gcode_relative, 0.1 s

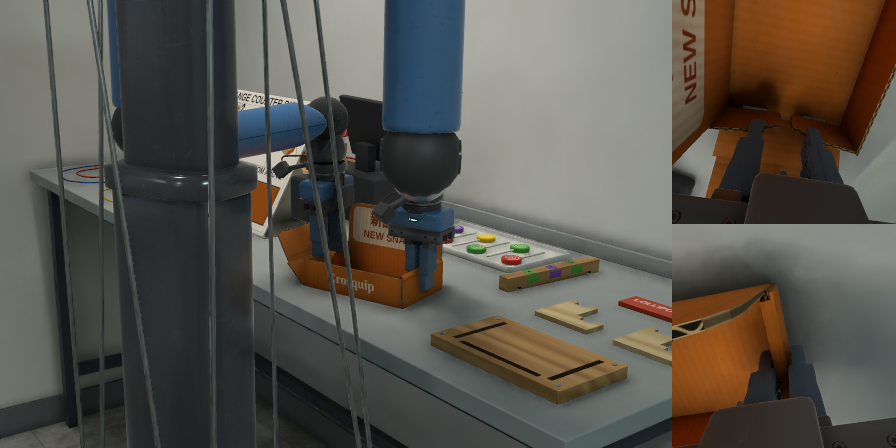R 337 -97 32, 4 0 -100, -8 -100 -1, 13. L 354 91 55, 1 -1 -100, -100 8 -1, 34. Base. Camera -890 -682 468, 83 50 -25, 52 -85 0

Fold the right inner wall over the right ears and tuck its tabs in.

T1 G91 G1 X0.1 Y0.1 Z-2.7 A-0.1 B0.0 C0.0 S8.8
T2 G91 G1 X0.0 Y0.0 Z0.0 A0.0 B0.0 C0.0 S36.0
